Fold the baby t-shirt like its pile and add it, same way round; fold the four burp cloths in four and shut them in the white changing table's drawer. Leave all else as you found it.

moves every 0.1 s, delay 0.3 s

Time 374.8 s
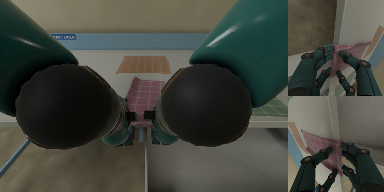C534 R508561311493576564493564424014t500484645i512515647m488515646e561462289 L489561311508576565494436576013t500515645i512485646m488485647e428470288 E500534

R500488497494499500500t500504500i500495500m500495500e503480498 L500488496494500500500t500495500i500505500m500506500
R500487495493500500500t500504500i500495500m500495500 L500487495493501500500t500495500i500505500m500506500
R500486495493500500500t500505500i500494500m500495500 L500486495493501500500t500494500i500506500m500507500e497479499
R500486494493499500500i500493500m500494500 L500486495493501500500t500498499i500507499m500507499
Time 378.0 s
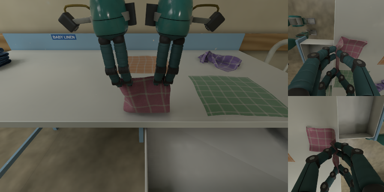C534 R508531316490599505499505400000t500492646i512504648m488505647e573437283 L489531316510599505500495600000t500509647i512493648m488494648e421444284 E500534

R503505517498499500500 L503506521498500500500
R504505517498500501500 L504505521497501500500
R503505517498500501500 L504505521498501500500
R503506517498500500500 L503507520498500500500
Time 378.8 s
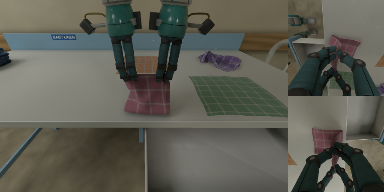C534 R510535327490599500500500400000t500492646i512504647m488505647e571445286 L491535330510599499500501600000t500509647i512493648m488494648e428452287 E500534

R503517518 L503517517
R503517517 L502517516
R501518516 L502518516
R501519516 L501519516
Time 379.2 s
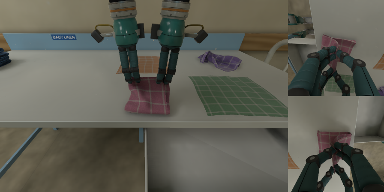C534 R512541335490599500499500400000t500492646i512504647m488505647e568452287 L492541338510599499500501600000t500509647i512493648m488494648e435459289 E500534

R500518515 L500519515
R499516513 L500517513
R500514509 L500512509
R500511505 L500509505
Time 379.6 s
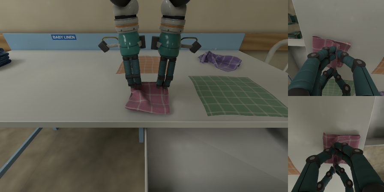C534 R512549342490599500499500400000t500492646i512503647m488505647e563461289 L493549345510599499500501600000t500509647i512493648m488494648e442468289 E500534

R500509504 L500507504
R500508503 L500506503
R500505502 L500504502
hold
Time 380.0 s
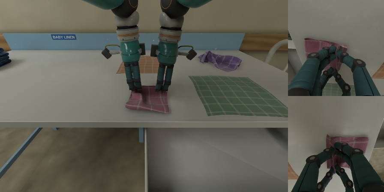C534 R512555346490599500499500400000t500492646i512503647m488505647e559469289 L493554348510600500500500600000t500509647i512493648m488494648e449474288 E500534

Li500511495
hold
R500500500500499500500t500513494
Rt500509496i500494497m500494497 Lt500489494i500507496m500508495
Rt500501498i500502498m500501498 Lt500498497i500500498m500500497
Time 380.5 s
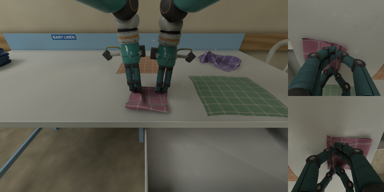C534 R512557346490600500499500400000t500492646i512503647m488505647e557471288 L493556349510600500500500600000t500509647i512493648m488494648e451476288 E500534

Rt500496499i500508499m500506499 Lt500504498i500496499m500495498
Rt500495500i500508500m500507500 Lt500504499i500495499m500494499
Rt500495500i500507500m500506500 Lt500504500
Ri500503500m500503500 Lt500502500
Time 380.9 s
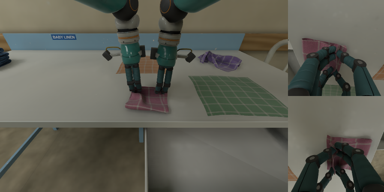C534 R512557346490600500500500400000t500492645i512505646m488506647e557471288 L493556349510600500500500600000t500509646i512492647m488493647e451476288 E500534

Rt500499500 Li500499500m500499500
Rt500497500i500502500m500503500 Lt500502500i500497500m500498500
Lm500498500
Rt500496500i500504500m500504500 Lt500505500i500495500m500495500
Rt500497500i500504500m500503500
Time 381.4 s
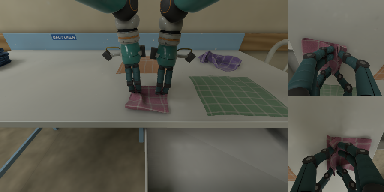C534 R512557346490600500500500400009t500487645i512512646m488512646e557471288 L493556349510600500500500600009t500513645i512488646m488488646e451476288 E500534

hold
hold
Rt500497500i500503500m500504500 Lt500503500i500497500m500497500
Rt500497500
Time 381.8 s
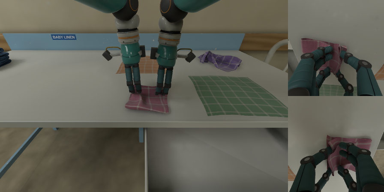C534 R512557346490600500500500400017t500482645i512516646m488516646e557471288 L493556349510600500500500600018t500518645i512483646m488483646e451476288 E500534

hold
Rm500501500
R500499500t500495500i500505500m500504500 L500499500t500505500i500495500m500495500
R500494501t500495500i500506500m500505500 L500493501m500495500
R500487502 L500487502
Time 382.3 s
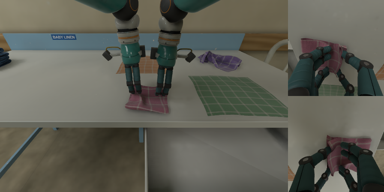C534 R512557346490600500500500400023t500479645i512519646m488520647e557471288 L493556349510600500500500600024t500521645i512480646m488480646e451476288 E500534

R500485502t500498500 L500485502t500502500
R500487500t500496500i500504500m500504500 L499486501501500500500t500499500m500501500
R499491494500500499500 L492489495503500501500t500496499i500503499m500503499
R498494489500500498500 L484492488506500502500t500498500i500501500m500501500
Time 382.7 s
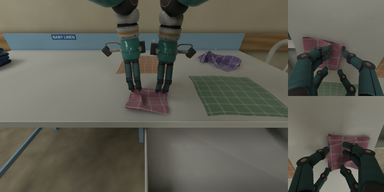C534 R512553347490599500500500400033t500475645i512525646m488524647e557469289 L493552349510600500500500600033t500525645i512476646m488476646e450474288 E500534

R496497484 L478493482507500501500t500497500i500502500m500502500
R496497483500501498500e505484500 L476493480507499501500t500501501i500500501m500500501
R496497483 L476493479507499502500e465471494
R496497482500500498500 L476493479507500502500
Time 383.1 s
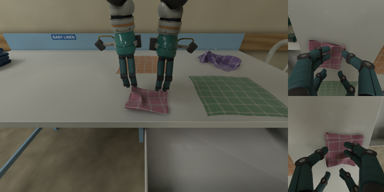C534 R512549344492600500500500400040t500471645i512528646m488528647e559464289 L488548346508599506500494600029t500523645i512477646m488477646e440467289 E500534

R497496481499500498500 L475492479507500502500
R496496481499500498500 L474493478507500502500
R496497482500500498500 L475492478507500502500
R495496482500500498500 L476492479506500502500
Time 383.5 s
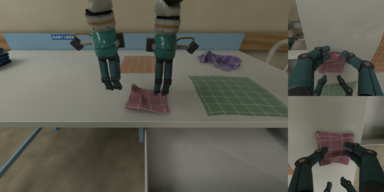C534 R510548336494600500500500400040t500471645i512528646m488528647e562458288 L477544338506598518500482598030t500524646i512477647m488477647e424454287 E500534

R496497482500500498500 L477493480506500502500
R496497484500500498500 L478494481507500502500
R496497485 L479494483507500502500
R497497487500500498500 L481494485507499502500
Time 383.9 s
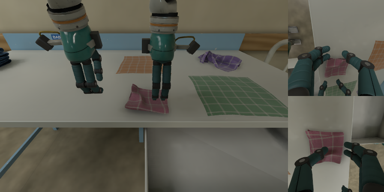C534 R508546328497600500500500400040t500471645i512528646m488528647e562453288 L466541329503596528500472596030t500524646i512477647m488477647e412445281 E500534

R499498492 L489497491505499501500
hold
hold
hold
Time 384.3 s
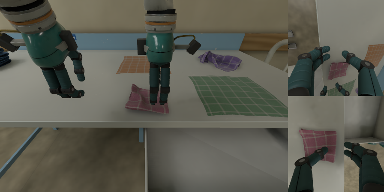C534 R507545322500600501500501400040t500471645i512528646m488528647e562449287 L458538322500592539500461592030t500524646i512477647m488477647e403441276 E500534

L500499500
hold
R498502500499500500500
R494508501498500500500
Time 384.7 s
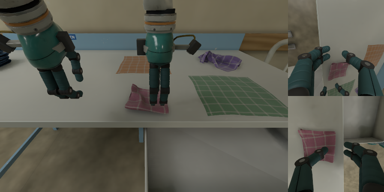C534 R507545321500600500500500400040t500471645i512528646m488528647e562448287 L458538322500592539500461592030t500524646i512477647m488477647e402441275 E500534

R490512502498500500500
R489514503498500500500
R490513503498500500500
R493514501498500500500
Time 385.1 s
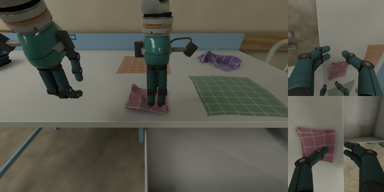C534 R505547321500600498500498400040t500471645i512528646m488528647e560450288 L458538322500592539500461592030t500524646i512477647m488477647e402441275 E500534

R495513501
R497513500
R499512501500500500500
R500511500
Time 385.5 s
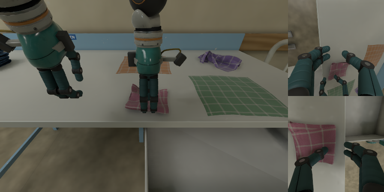C534 R501553322500600495500495400040t500471645i512528646m488528647e555457288 L458538322500592539500461592030t500524646i512477647m488477647e402441275 E500534

R501509499502500500500
R503506498507500500500
R505504496511500500500
R506504493512500500500
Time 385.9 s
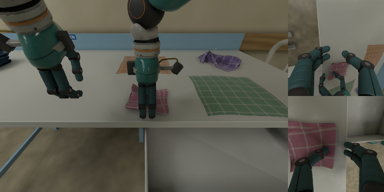C534 R501558322500600495500495400040t500471645i512528646m488528647e554461288 L458538322500592539500461592030t500524646i512477647m488477647e402441275 E500534

R509505491511500499500 L500501500
R511507490511500499500m500503501e494479497
R512508490512500499500i500503502m500505502e493482497
R513509489512500499500i500506503m500507503e497491499
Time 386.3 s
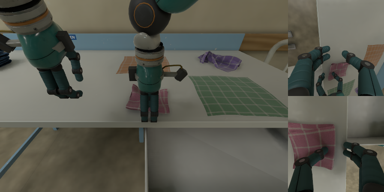C534 R502559321500599511500511401037t500471645i512526645m488525645e555455288 L458538322500592539500461592030t500524646i512477647m488477647e402441275 E500534

R512510489512500499500m500509503e500499500 Le502496500
R511512490512500498500i500511504m500512504
R511512491513500498500t500501500i500514505m500516505
R507510492514499499500i500509502m500510503
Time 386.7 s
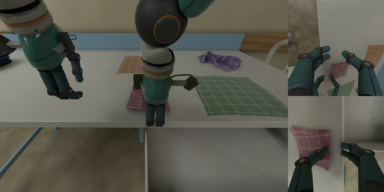C534 R505559317499596528499528404031t500471645i512519644m488519644e554447287 L458539322500592539500461592030t500524646i512477647m488477647e402442275 E500534

R504502493514499500500t500502500i500499499m500499499
R503503493514500500500i500496499m500495499
R503504493514500500500i500497499m500497499e503521503
R503504493513500500500t500504499i500495499m500496499e508527503
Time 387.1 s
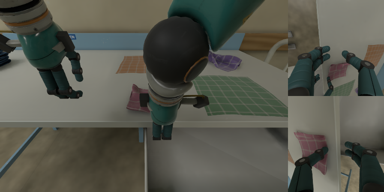C534 R508563313500589546500546411042t500472645i512530648m488531648e553449287 L458538322500592539500461592030t500524646i512477647m488477647e402440275 E500534

R503502495511500500500t500501500i500499500m500498500e508523502
Re503512501
Rt500498501
R499501500
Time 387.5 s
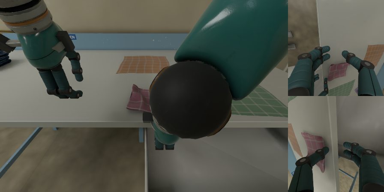C534 R510564311500578562500562422035t500474645i512526646m488527646e554458288 L458538322500592539500461592030t500524646i512477647m488477647e402440275 E500534

hold
R500497500498500500500
R500489500494500500500
R499484501491500500500t500499500i500501500m500501500
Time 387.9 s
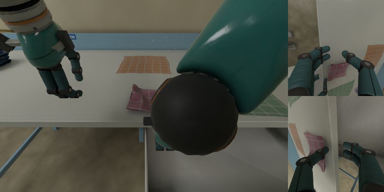C534 R510564311500576564500564424036t500473646i512526647m488526647e555461289 L458538322500592539500461592030t500524646i512477647m488477647e402440275 E500534

R498483502490500500500
R497486502490500500500e504477497
R497491504490500500500
R497495505490500500500
